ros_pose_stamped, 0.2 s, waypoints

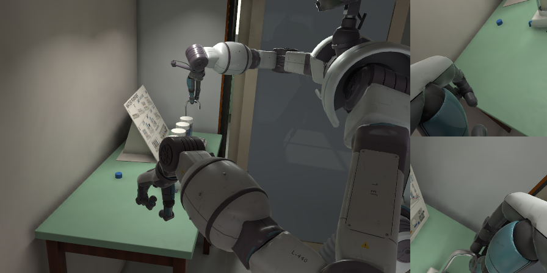R 634 -546 260, 4 -5 -100, 5 -100 5, 5, tips 22 46 153, 29 71 155, 6 71 154. L 562 250 134, 0 0 -100, -85 53 0, 18, tips 24 -31 133, 25 -86 136, 9 -54 93. Base. Camera 315 1028 663, 15 -93 -34, -98 -18 6
right_pose: {position: {x: 0.6337, y: -0.5456, z: 0.2600}, orientation: {x: 0.999, y: 0.023, z: 0.018, w: 0.027}}
right_gripper: {position: 0.0050}
right_thumb: {thumb_x: 0.0218, thumb_y: 0.0456, thumb_z: 0.1529}
right_index: {index_x: 0.0295, index_y: 0.0708, index_z: 0.1546}
right_middle: {middle_x: 0.0062, middle_y: 0.0713, middle_z: 0.1539}
left_pose: {position: {x: 0.5617, y: 0.2505, z: 0.1340}, orientation: {x: 0.484, y: -0.875, z: 0.000, w: 0.000}}
left_gripper: {position: 0.0181}
left_thumb: {thumb_x: 0.0239, thumb_y: -0.0313, thumb_z: 0.1333}
left_index: {index_x: 0.0255, index_y: -0.0857, index_z: 0.1355}
left_middle: {middle_x: 0.0089, middle_y: -0.0540, middle_z: 0.0929}
base: {forward: 0.0000, left: 0.0000, turn_left: 0.000}

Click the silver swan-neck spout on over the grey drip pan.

right_pose: {position: {x: 0.6356, y: -0.5451, z: 0.2612}, orientation: {x: 0.999, y: 0.023, z: 0.018, w: 0.027}}
right_gripper: {position: 0.0000}
right_thumb: {thumb_x: 0.0226, thumb_y: 0.0591, thumb_z: 0.1485}
right_index: {index_x: 0.0292, index_y: 0.0613, index_z: 0.1514}
right_middle: {middle_x: 0.0065, middle_y: 0.0672, middle_z: 0.1522}
left_pose: {position: {x: 0.5621, y: 0.2507, z: 0.1345}, orientation: {x: 0.484, y: -0.875, z: -0.001, w: -0.004}}
left_gripper: {position: 0.0178}
left_thumb: {thumb_x: 0.0244, thumb_y: -0.0312, thumb_z: 0.1333}
left_index: {index_x: 0.0252, index_y: -0.0851, index_z: 0.1348}
left_middle: {middle_x: 0.0089, middle_y: -0.0546, middle_z: 0.0921}
base: {forward: -0.0004, left: -0.0002, turn_left: 0.000}
